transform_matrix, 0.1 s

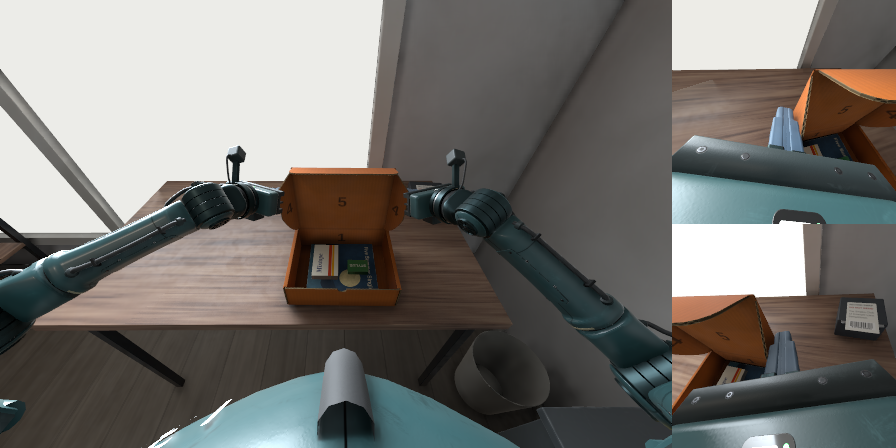R 588 -154 220, 85 33 -41, 36 -93 1, 0. L 587 150 217, 84 -32 -44, -37 -93 -1, 0. Base. Camera 113 2 547, 74 2 -67, 3 -100 0
right matrix: 0.385 0.360 0.850 0.588 0.154 -0.933 0.325 -0.154 0.910 0.006 -0.415 0.220; gripper: 0.000
left matrix: 0.408 -0.365 0.837 0.587 -0.170 -0.931 -0.324 0.150 0.897 -0.010 -0.441 0.217; gripper: 0.000
base: 0.000 0.000 0.000

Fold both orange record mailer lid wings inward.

right matrix: 0.436 0.462 0.772 0.588 0.195 -0.886 0.420 -0.141 0.879 -0.033 -0.476 0.219
left matrix: 0.461 -0.475 0.750 0.587 -0.213 -0.879 -0.426 0.138 0.862 0.037 -0.506 0.216
